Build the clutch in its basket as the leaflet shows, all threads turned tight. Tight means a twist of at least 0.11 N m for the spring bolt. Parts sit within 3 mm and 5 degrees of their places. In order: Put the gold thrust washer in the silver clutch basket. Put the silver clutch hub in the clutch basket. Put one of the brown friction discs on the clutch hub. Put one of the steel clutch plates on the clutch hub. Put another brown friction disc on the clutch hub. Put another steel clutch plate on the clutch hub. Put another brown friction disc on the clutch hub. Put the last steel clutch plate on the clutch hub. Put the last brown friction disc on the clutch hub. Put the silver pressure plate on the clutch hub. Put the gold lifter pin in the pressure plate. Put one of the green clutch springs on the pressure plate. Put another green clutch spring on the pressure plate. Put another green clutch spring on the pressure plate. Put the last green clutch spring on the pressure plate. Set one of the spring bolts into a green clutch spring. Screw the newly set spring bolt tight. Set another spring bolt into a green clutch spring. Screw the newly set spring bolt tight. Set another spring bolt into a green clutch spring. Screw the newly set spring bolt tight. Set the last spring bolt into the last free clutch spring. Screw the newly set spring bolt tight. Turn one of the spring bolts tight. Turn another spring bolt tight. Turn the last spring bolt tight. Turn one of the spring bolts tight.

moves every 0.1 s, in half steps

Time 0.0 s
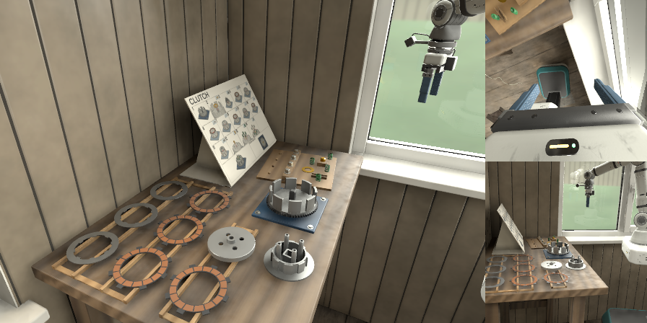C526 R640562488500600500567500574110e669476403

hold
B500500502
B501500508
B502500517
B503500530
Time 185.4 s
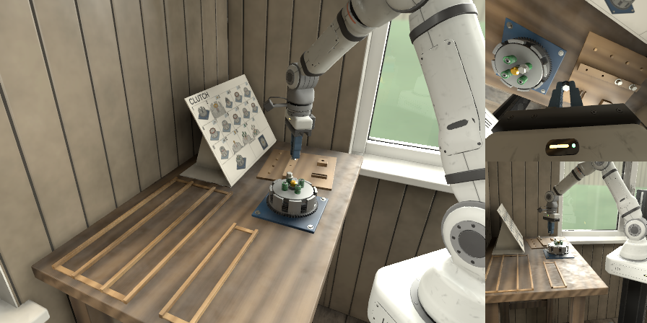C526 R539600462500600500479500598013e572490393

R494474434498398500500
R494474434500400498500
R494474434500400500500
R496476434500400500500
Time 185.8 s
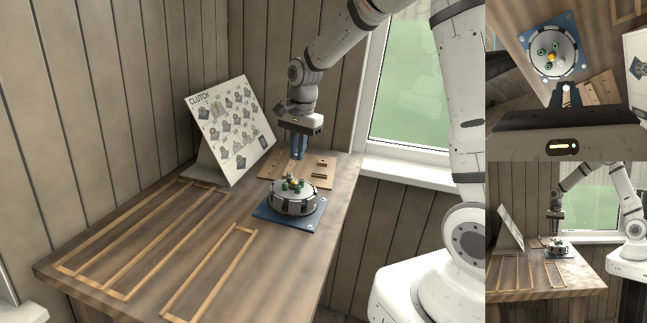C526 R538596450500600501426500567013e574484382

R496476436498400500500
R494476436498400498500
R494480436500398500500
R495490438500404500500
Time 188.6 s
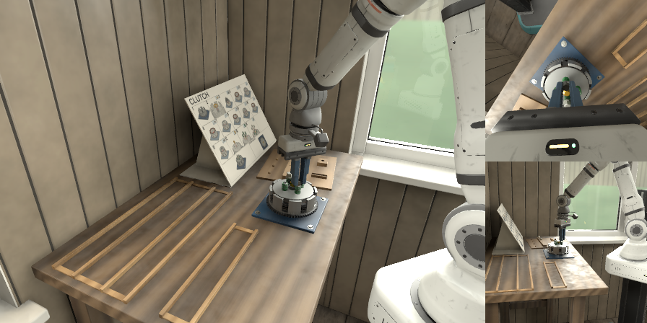C526 R537604430500600500406500465013e574481374

R500504500500508500500
R500502500500546500500
R500502500500588500500
R500502500500614500500
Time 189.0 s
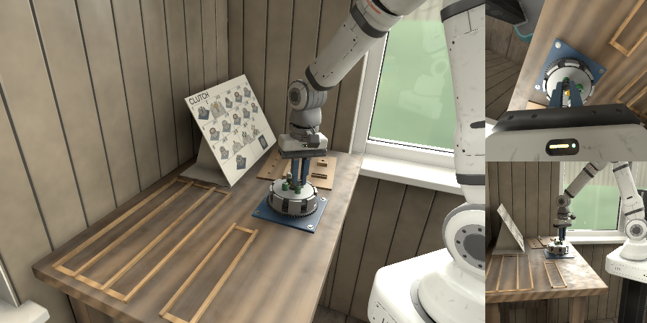C526 R537604430500600500400500494013e574481374

R500502500500620500500
R500502500500620500500
R500502500500620500500
R500502500500620500500
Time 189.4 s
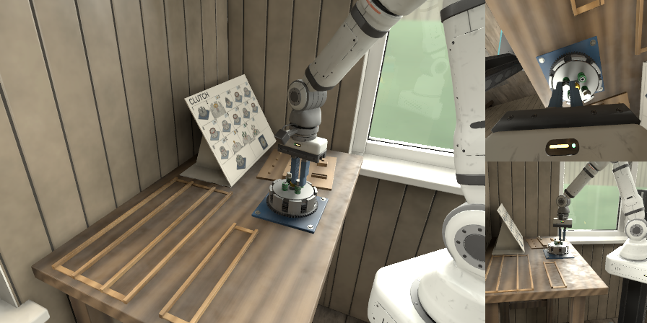C526 R537604430500600500428500570013e574481374

R500502498500620500500
R500502498502620500500
R500502498502620500500
R500502498500620502500
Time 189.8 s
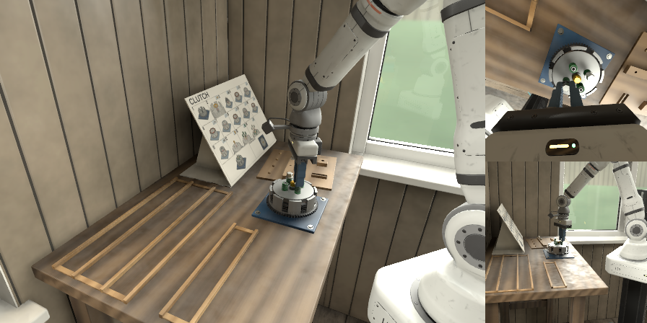C526 R537605430500600501504499600013e574481374

R500502498500620502500
R500502498500620502500
R500502498500620500500
R498502498500620500500
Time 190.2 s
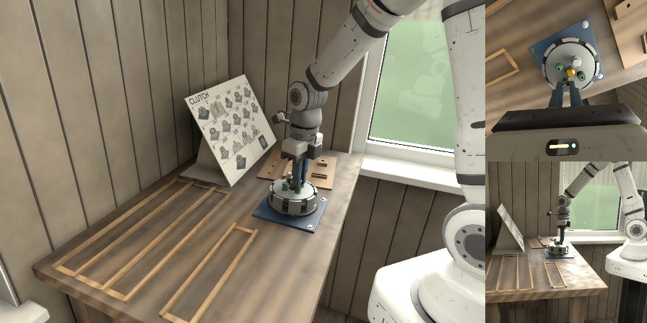C526 R537605430500600501577500564013e574481374

R498502498500618502500
R498502498500618502500
R498502498500620502500
R498502498500620502500
